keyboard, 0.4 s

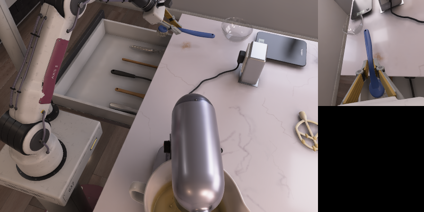R 93 809 1017, 65 75 16, -12 31 -94, 16. Camera 1809, 2 80 60, 100 -2 0

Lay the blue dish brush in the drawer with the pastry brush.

> a93 f3 s4 q14 x16
